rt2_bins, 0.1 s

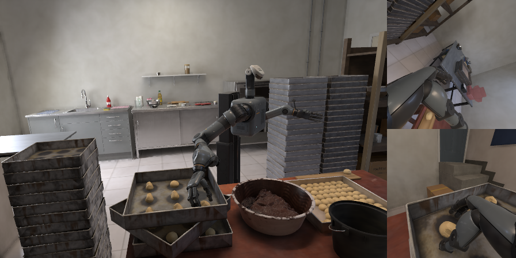R 158 -809 173, 52 -15 -84, -17 -98 7, 67, tips 17 5 124, 27 88 125, 6 89 125, -13 41 67. L 435 352 386, 87 -50 2, -47 -80 37, 96, tips 17 13 122, 29 -106 123, 6 -107 125, -18 -107 121. Base. Camera 658 -1586 722, -56 80 -23, 83 56 -4

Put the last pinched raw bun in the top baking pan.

0 131 130 142 127 126 130 74 128 128 128 128 128 128 128 128 128 128 128 128 128 128 128 128 128 128 0 128 128 128 128 128 128 128 128 128 128 128 128 128 128 128
